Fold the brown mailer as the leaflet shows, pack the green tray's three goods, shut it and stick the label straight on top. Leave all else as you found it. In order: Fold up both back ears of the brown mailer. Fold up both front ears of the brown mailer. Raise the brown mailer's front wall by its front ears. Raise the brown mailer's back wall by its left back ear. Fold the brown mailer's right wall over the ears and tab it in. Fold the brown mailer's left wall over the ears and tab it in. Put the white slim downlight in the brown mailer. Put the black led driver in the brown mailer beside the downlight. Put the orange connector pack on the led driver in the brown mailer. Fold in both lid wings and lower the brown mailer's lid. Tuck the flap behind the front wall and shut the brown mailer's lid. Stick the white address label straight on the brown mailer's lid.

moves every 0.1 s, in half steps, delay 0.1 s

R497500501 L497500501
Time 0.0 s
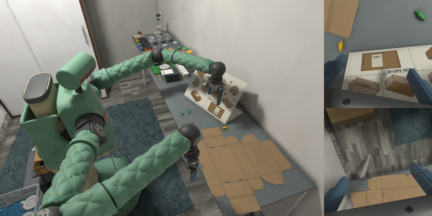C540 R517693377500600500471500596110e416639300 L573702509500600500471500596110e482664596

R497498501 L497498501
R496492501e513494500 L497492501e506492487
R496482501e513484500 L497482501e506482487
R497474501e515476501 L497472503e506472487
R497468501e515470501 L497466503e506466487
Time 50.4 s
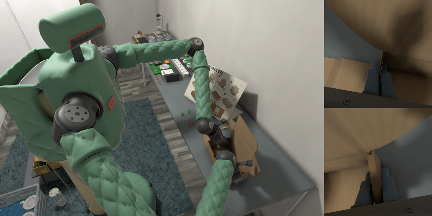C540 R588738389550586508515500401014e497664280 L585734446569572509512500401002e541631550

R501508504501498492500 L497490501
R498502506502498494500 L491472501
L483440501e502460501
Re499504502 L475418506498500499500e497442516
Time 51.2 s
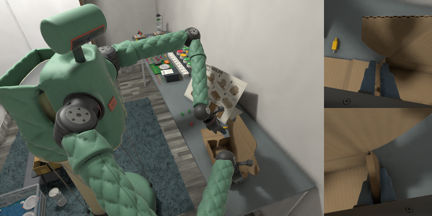C540 R588738389550586509516501401009e497664280 L578718453564577500508493401010e535620563

R499504496520502503500 L473504573476512521500
R500504494521500501500 L472508583475514517500
L472514590475514511500
L473518592475512506500e405500595
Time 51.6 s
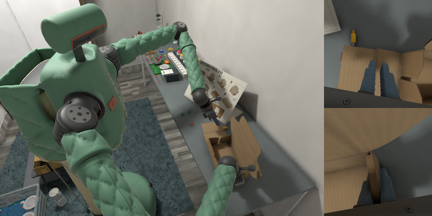C540 R588738388548585520514515402009e492664276 L573718469551584480501476403010e518619588

R499504502501500498500 L476524591475512504500e404504586
L478530583476512502500e414504568
Re509498503 L483550558478510501500e446516541
L494556525483508501500e484524509
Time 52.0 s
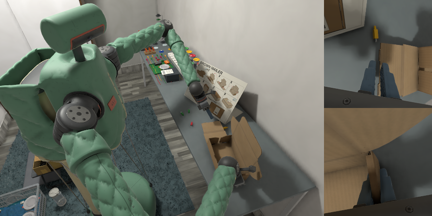C540 R588738388548585521514515402009e492664276 L568723488546580461494459409010e496621608

L499552504489506503500e509522492
L499542497
L499520491498502499500
L498508482
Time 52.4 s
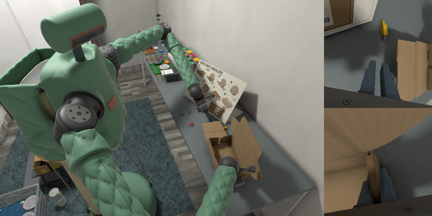C540 R588738388548586521514516402009e492663276 L568733489543577454491453412010e492627610

L502498469
L503494459
R499504502499498497500 L505484455
R497502508495498496500 L506474449500500500500
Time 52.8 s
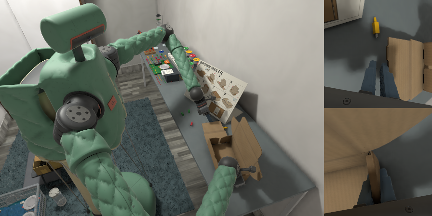C540 R589738387548586519514514402009e492663275 L569732482544577454491453412008e496628607

R497502514493498496500 L506470443502500501500
R498502512491500495500 L508470446506498502500
R499502510491500495500 L506472449508496501500
R497502509491500495500 L503474453508496501500
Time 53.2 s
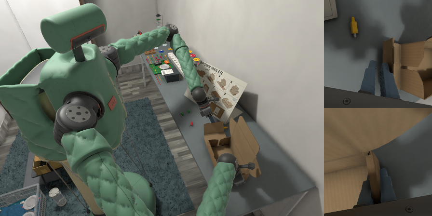C540 R589738388549587512515505401009e495663278 L570725471543579456492455411010e504626601

R497502509494500494500 L503478461508496501500
R497502508497500495500 L502482469506496500500
L502490482504498499500
L501496492
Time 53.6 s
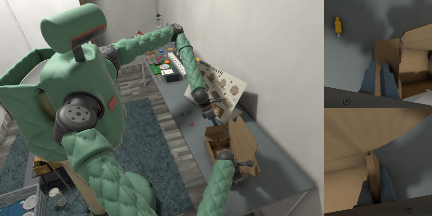C540 R589738388549587507515500401009e497663279 L571720463544581462495460409010e512624594

L499500496502500501500
hold
R497502508501500496500 L499502502
hold
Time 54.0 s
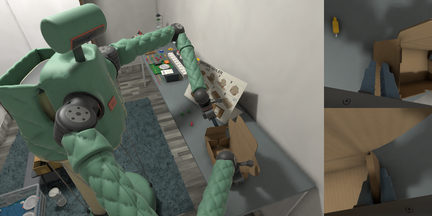C540 R589738388549587507515500401009e497663280 L571720462544582463495461408010e514623592

L499502502500498500540
L500502500504498499540
L503502497511496499540
L506500487520492498540e548474444
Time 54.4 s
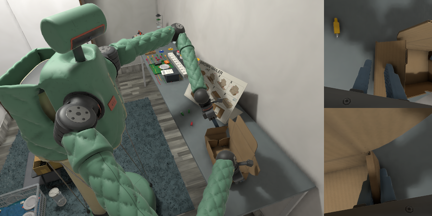C540 R588738389550587507515500401009e497663280 L572719462544582465496463407035e514622592

L506498477527488496524
L505494466530486493500
L503494461530486491500
L505500461528486491500
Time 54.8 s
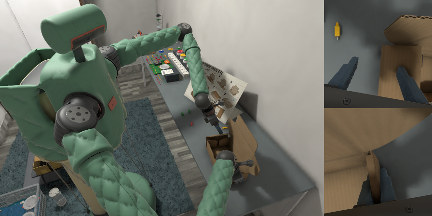C540 R588738389549587507515500401009e497664280 L573718456549586484503480402070e525618579

L508506463526486492500
L515516467522488492500
L520528471515490492500
L523538482511494493500
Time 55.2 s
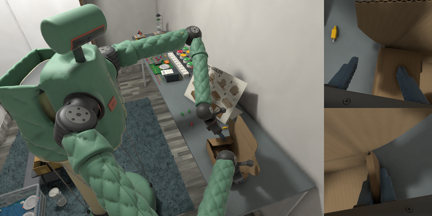C540 R588738389549587507515500401009e498664280 L576720447555584503511497401070e537617560

L522544491
L518546498507498498500
L512546502511498499500e519512456
L506538502516500501500e520508448
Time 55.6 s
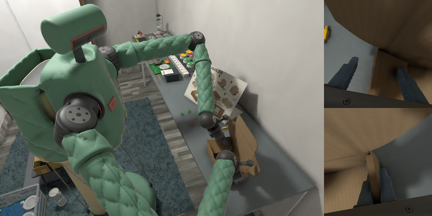C540 R588738389549587507515500401009e498664280 L580729445556582509513502401070e541622551

R497502501 L501528503518500502500e517504455
L497520503514500503500
L498514506508500501500
hold
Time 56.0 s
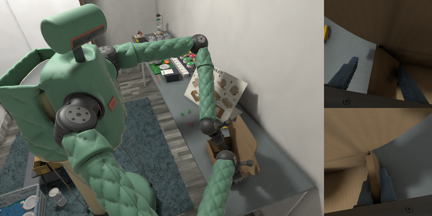C540 R588738389549587508515500401009e498663280 L581734445555581518513513402070e544623543

L499502502
hold
hold
L497502503502500501460
L497502503502500501460
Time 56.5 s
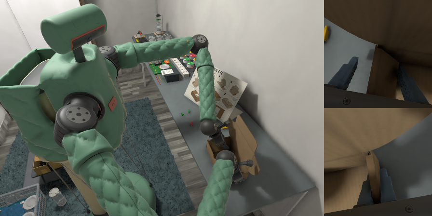C540 R588738389549587508515500401009e497663280 L581734445556581519513514402070e544624542

L497502501500500500460
L499502502500498500460
L499500504500498500476
hold
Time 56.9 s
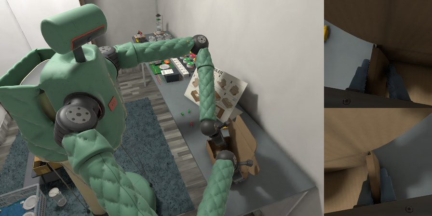C540 R588738389550586508515500401009e497664280 L581734445555581519513514402032e544624542

hold
L499506504
hold
hold
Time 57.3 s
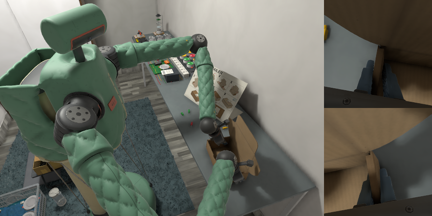C540 R588738389549587508515500401009e497663280 L581734446555582515513510401016e543624545

hold
L498506499509498499500
L498506499506498500500
L498504499503498499500
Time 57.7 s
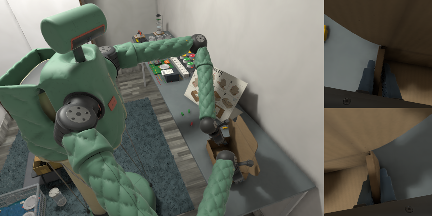C540 R588738389549587507515500401009e497663280 L581734446556582515512509401013e543624545

L498504499498498499500
L498504499496498499500
L498502499494498498500
L498502499494498498497
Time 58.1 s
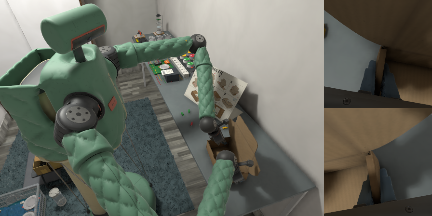C540 R588738389549587507515500401009e497663280 L581734446556582511513505401010e542625547

L498504499494498498500
L498504499496500499500
L498502499498500499500
hold
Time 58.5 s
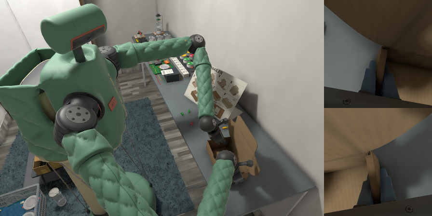C540 R588738389549587507515500401009e497663280 L581734446557582508514501401009e541626550

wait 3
R498502506501500496540 L497508501
R498502506501500496540 L497514501
R499502504501500496540 L497526501
R499506502501500496521 L497538501
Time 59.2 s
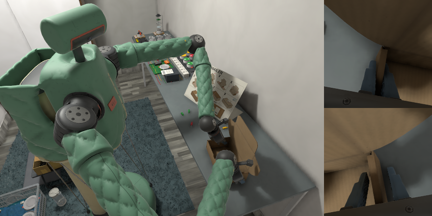C540 R588738389549587508515500401045e498663280 L581734446557582508514501401009e541627550

L497544501
L497544501
hold
hold
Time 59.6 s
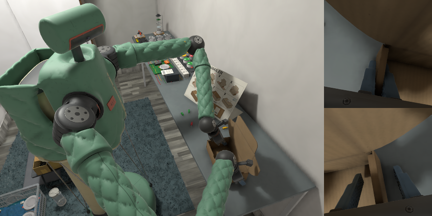C540 R588738389550586508515500401055e497664280 L581736445556582508514501401010e541628549

hold
hold
R496488501 L499536502499502496504
R487468500 L499538502
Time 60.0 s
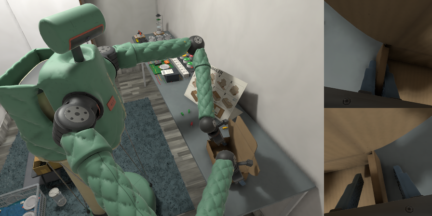C540 R588738389550586508515500401055e497664280 L581736445555583508514501401009e541628549

R479438499 L499540502
R473420497 L501540503
R475428498 L503538503
R484454499 L504538506
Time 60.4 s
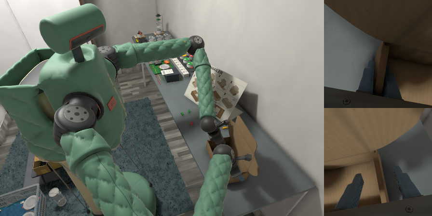C540 R584724388551586508515500401055e496659276 L580738445551586506513499401014e541629550

R491476501
hold
hold
hold
L506530506504498482540
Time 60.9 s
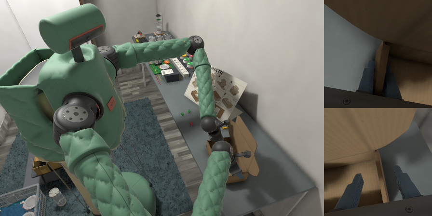C540 R582720388551586508515500401055e495656275 L580738445550587506513499401014e541629550

R499500502 L504524506503498486540
L501514503503500491540
L497496501502500494540e505488491
L489456501500500494540e503464499
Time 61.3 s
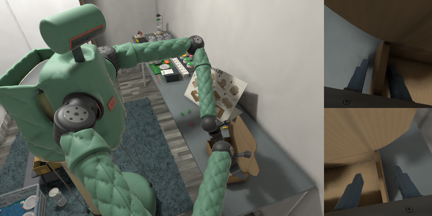C540 R582720388551586508515500401055e495656275 L580739445548588506512499401046e541628551

Re505494504 L478416501501500492540
L468402513502498494525
L465408530503498497500
L462446563507498498500
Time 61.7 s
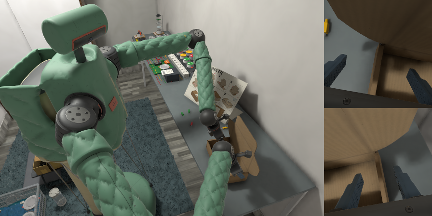C540 R583719388551586508515500401055e495655274 L576723445549587506513500401110e540617554

L463472591509498499500
L463486604508498501500
L465484604508498501500
L467482603508498501500
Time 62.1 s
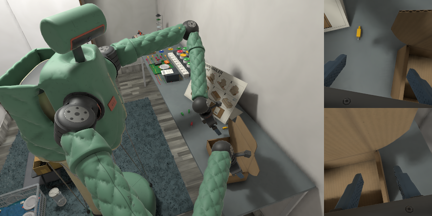C540 R582719388551586508515500401055e495655275 L568714463550586511514505401110e531610569

L470478602508498501500
L474474603508498501500
L475472606508496501500e421504590
L475474606508496501500
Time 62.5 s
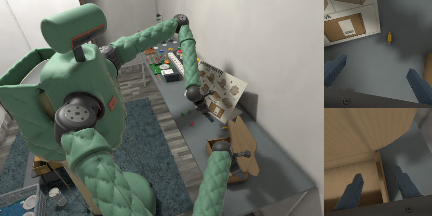C540 R582719388551586508515500401055e494655274 L562709485549585517515511402110e517606587

L476474610508498501500
L477470606508498501500e406512578
L476472604508496501500e400524578
L474474607508496501500e400512566
